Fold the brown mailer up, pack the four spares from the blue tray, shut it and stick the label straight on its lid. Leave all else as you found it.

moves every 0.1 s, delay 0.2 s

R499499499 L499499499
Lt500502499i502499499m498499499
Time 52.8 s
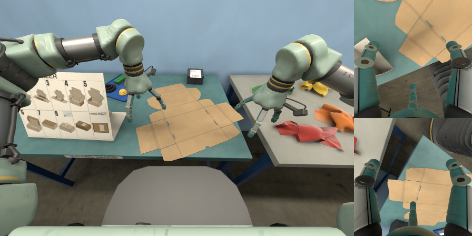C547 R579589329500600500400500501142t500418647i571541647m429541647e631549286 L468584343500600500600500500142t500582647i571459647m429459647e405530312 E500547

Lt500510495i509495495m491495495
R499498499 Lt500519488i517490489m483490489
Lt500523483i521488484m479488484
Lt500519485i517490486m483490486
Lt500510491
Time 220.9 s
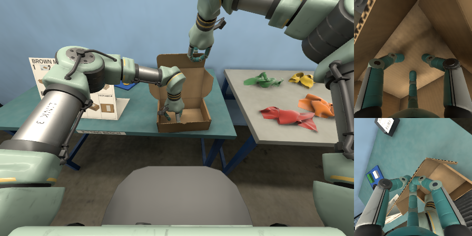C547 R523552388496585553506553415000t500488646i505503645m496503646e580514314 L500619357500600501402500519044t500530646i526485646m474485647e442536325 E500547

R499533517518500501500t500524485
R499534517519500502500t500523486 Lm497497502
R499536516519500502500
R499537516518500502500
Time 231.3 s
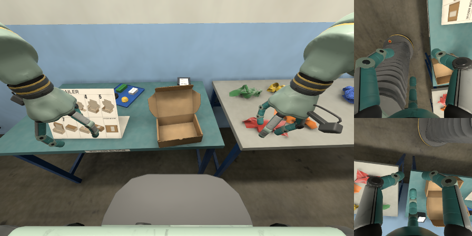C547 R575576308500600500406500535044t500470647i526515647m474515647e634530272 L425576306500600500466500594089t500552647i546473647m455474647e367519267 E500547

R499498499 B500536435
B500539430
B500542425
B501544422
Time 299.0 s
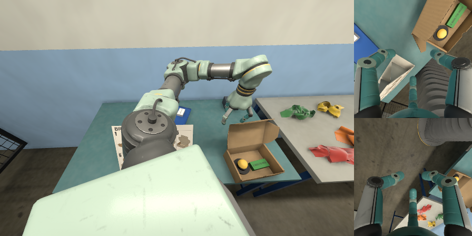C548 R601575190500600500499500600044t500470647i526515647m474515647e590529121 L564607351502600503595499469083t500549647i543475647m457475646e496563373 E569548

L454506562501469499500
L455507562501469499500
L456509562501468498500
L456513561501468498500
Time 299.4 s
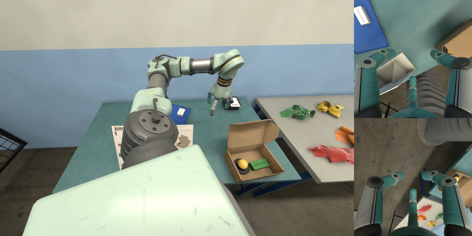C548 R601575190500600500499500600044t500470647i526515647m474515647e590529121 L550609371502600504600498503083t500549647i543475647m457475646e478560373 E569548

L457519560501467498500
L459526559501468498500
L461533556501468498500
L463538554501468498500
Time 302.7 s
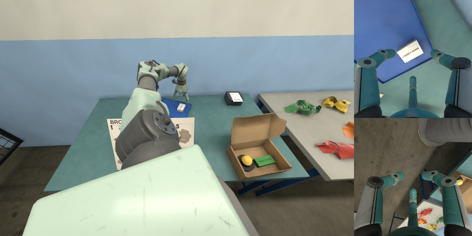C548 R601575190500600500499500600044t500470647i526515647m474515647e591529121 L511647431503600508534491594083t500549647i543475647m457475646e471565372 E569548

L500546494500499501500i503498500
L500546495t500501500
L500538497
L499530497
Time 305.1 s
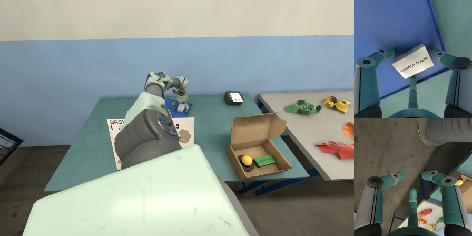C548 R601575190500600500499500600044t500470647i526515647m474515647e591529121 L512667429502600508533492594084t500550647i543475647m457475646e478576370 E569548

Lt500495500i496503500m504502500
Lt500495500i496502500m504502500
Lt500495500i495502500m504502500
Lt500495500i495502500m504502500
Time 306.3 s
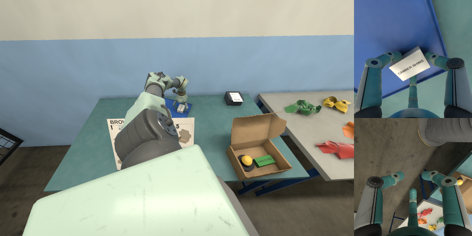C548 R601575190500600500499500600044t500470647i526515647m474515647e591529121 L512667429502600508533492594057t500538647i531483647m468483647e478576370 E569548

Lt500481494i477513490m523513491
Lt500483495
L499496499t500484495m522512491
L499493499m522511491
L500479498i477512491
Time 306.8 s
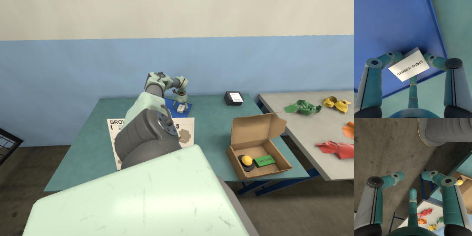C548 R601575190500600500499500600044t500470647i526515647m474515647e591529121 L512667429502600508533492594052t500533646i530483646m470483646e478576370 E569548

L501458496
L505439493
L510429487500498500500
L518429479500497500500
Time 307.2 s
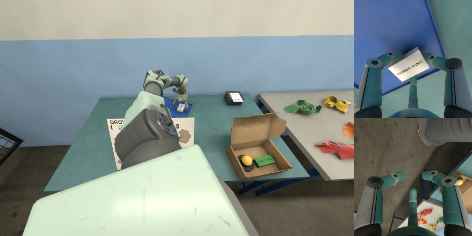C548 R601575190500600500499500600044t500470647i526515647m474515647e591529121 L512660429502600508533492594052t500533646i530483646m470484646e473570371 E569548

L525433471500495500500
L531439465500494500500i477511491m523510491
L536444460500494500500
L538447457500494500500
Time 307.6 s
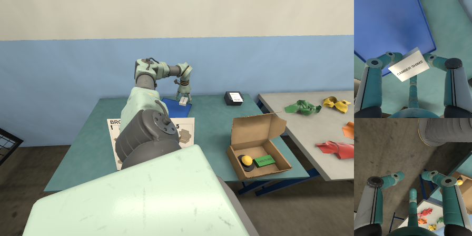C548 R601575190500600500499500600044t500470647i526515647m474515647e591529121 L518639423502600508530491595052t500533646i530483646m470484646e467559371 E569548

L540448456500493500500
L540449456500493500500
L541450455500493500500
L541450455499493500500
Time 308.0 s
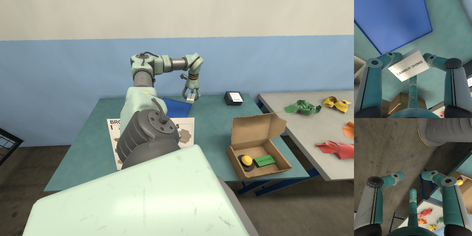C548 R601575190500600500499500600044t500470647i526515647m474515647e591529121 L530623410501600509523491597052t500533646i530483646m470483646e468557372 E569548

L542451454499493500500i476511491m523509491
L543454453500493500500
L544459451500493500500
L546465448500493500500
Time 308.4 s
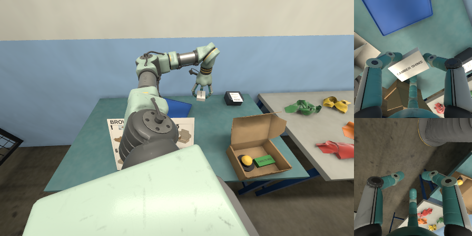C548 R601575190500600500499500600044t500470647i526515647m474515647e591529122 L543608396501600508516492598052t500532646i530483646m470483646e476558373 E569548

L548471446500493500500e552493501
L550478445500493500500e555486499
L551483444500493500500i475510490m524509491e556480497
L551486443500493500500e558482494
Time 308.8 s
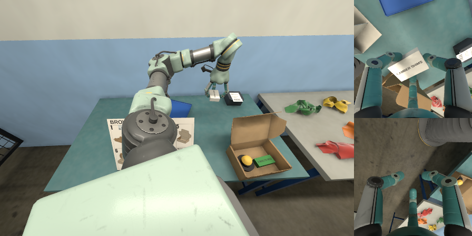C548 R601575190500600500499500600044t500470647i526515647m474515647e590529121 L558598381500600509508491599052t500532646i530483646m470483646e492557374 E569548

Re501500501 L551488443500493500500e560482489
L551489443500493500500t500486495i476509491e563487485
R499499499 L551489443500493500500e563485481
L551490443500493499500e564488477
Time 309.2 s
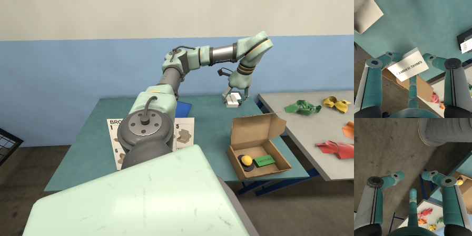C548 R601576190500600500499500600044t500470647i526515647m474515647e590530122 L574594364499600509501491600052t500532646i530483646m470482646e509552371 E569548

L551490443500493499500e563489473
L552495444500493499500e562492469
L552502445500493500500e561494465
L552512447500493500500
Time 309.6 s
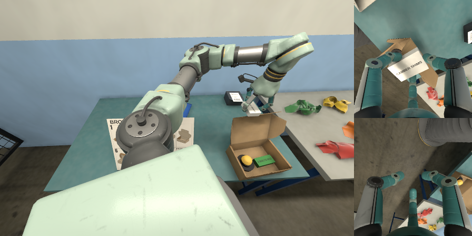C548 R601575190500600500499500600044t500470647i526515647m474515647e590529122 L590592346499600509493491599052t500532646i530482646m470482646e528548364 E569548

L550522450500492500500
L548534455500493499500t500487496i475509491m524508491
L545543460500493499500
L540551466500494499500
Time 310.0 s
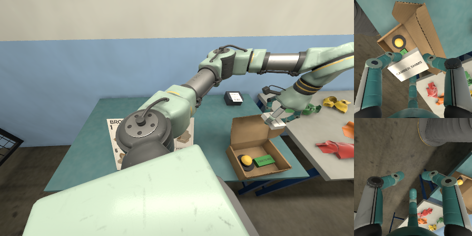C548 R601575190500600500499500600044t500470647i526515647m474515647e590529122 L606596330497600509485491598051t500531646i530482646m470482646e546550352 E569548

L535558472500495499500
L527564478500496499500e524537468
L520569486500497499500
L513572492t500488496i474508490
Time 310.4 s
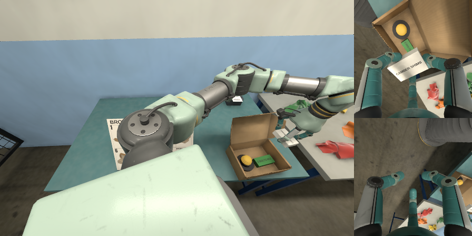C548 R601576190500600500499500600044t500470647i526515647m474515647e590529122 L619612320497600509479491597051t500531646i530482647m470482646e557560341 E569548

L508575498
L504563500
L501541501
hold
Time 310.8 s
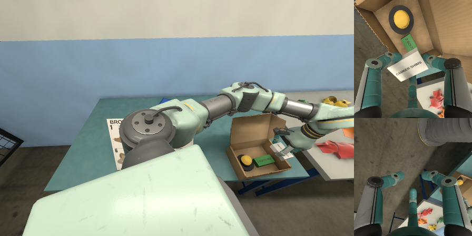C548 R601575190500600500499500600044t500470647i526515647m474515647e590529122 L624635317497600509477491597051t500531645i530481646m470481646e559573334 E569548

hold
hold
Lt500490496m524507491
hold
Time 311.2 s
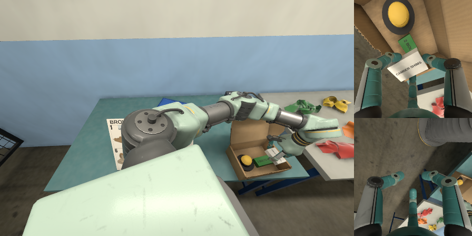C548 R601575190500600500499500600044t500470647i526515647m474515647e590529122 L625642317497600509477491597051t500530645i530481646m470481646e559576333 E569548

hold
L498499501t500490497i475508490m525508490
L498499502
L497499502
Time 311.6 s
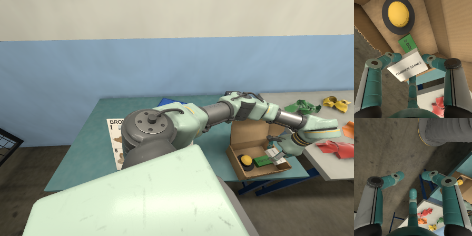C548 R601575190500600500499500600044t500470647i526515647m474515647e590529122 L625643317498600509477491597051t500530645i530481646m470481646e559576333 E569548

hold
hold
hold
L495515508497498501500
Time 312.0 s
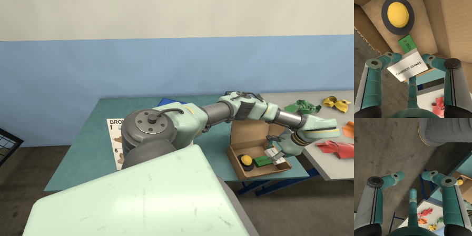C548 R601575190500600500499500600044t500470647i526515647m474515647e590529122 L625643317498600509477491597051t500530645i530481646m470481646e559576334 E569548

L493531514496496502500
L492542515496496502500t500491497i474508490m525507491
L494542510497498501500
L496536504
L498528501
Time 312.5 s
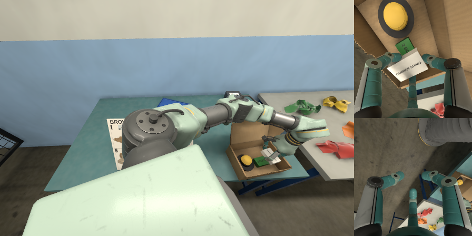C548 R601575190500600500499500600044t500470647i526515647m474515647e590529122 L623652321495600505474494596052t500530645i530481646m470481646e557582333 E569548

L498517500
hold
L498502500t500492498i474507490
hold
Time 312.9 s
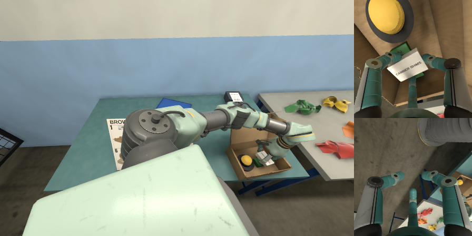C548 R601575190500600500499500600044t500470647i526515647m474515647e590529122 L623661321495600504474495596052t500530645i530481646m470481646e557586330 E569548

hold
hold
Lt500496499i487504496m513504497
Lt500501500i499500500m501500500
Lt500502500i501499500m499499500
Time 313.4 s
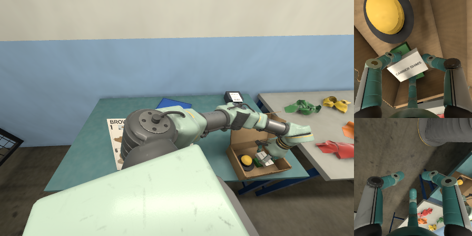C548 R601575190500600500499500600044t500470647i526515647m474515647e590529122 L623661321496600504474495596052t500530646i530481647m470481646e557587330 E569548

Lt500503500i502499500m498499500
Lt500503500i502498500m497498500
Lt500509500i506496500m493496500
Lt500517501i513493500m486492501
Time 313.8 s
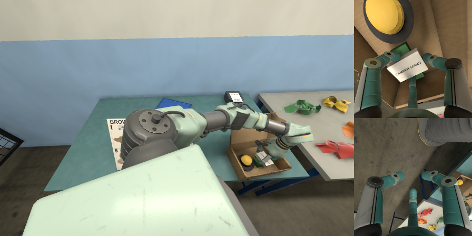C548 R601575190500600500499500600044t500470647i526515647m474515647e590529122 L623661321495600504474495596058t500534646i533480647m467480646e557587330 E569548

Lt500516501i512495500m484492500
Lm484492500
Lm488495499
Lt500502500m492497499
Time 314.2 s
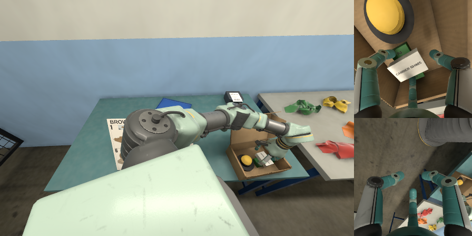C548 R601575190500600500499500600044t500470647i526515647m474515647e590529122 L623661321495600504474495596088t500551647i544474647m453472646e557587330 E569548

hold
Lm498499500
Lm499500501
Lm500500501
Lm501501501
L498496500m502501500
L498490501m503501500
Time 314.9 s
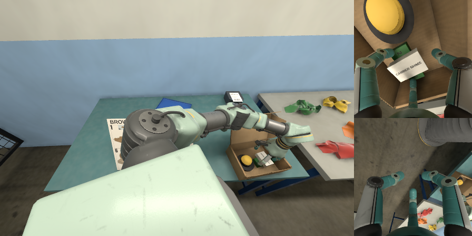C548 R601575190500600500499500600044t500470647i526515647m474515647e590529122 L623661321496600504474495596093t500552647i545474647m448471647e557587330 E569548

L498475500m503502500
L499455500m505502500
L499439499m504502500
L498430498
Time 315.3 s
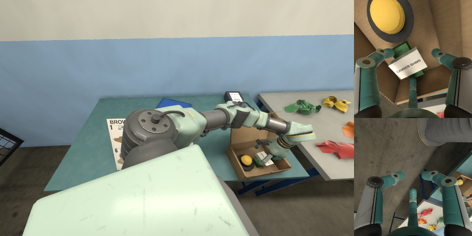C548 R601575190500600500499500600044t500470647i526515647m474515647e590529122 L623655321495600504474495596091t500552647i545474647m452472647e557583332 E569548

L494428499500501500500
L489428501500503500500
L481430505499506500500
L473432509499508500500
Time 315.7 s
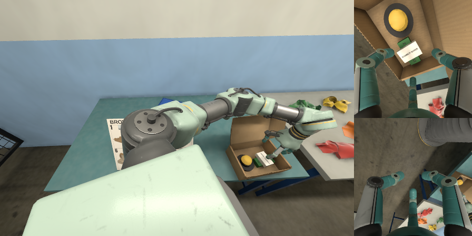C548 R601575190500600500499500600044t500470647i526515647m474515647e590529122 L622634321496600505474495597089t500552647i545474647m454473646e557571339 E569548

L466435512498510500500
L462437513498511500500
L460438513498512500500e472466528
L460438513498512500500
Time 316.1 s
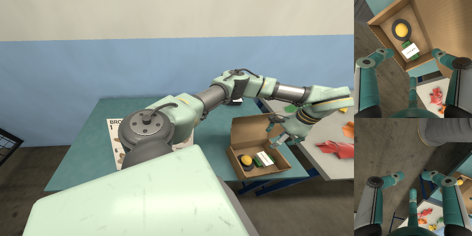C548 R601575190500600500499500600044t500470647i526515647m474515647e590529122 L614614324497600504484496599089t500552647i545474647m454474647e550558349 E569548

L460439514498512500500
L460438514498512500500
L460439514498512500500
L460439513499513499500
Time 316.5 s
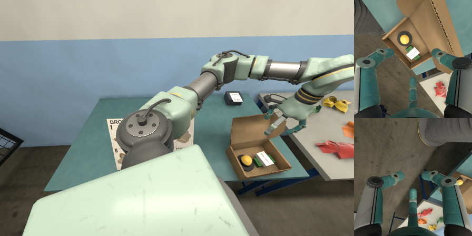C548 R601575190500600500499500600044t500470647i526515647m474515647e590529122 L602595328498600502497498600089t500552647i545474647m454474647e540547357 E569548

L460439513499513499500
L460439513499512499500
L466448511499510500500
L477466507
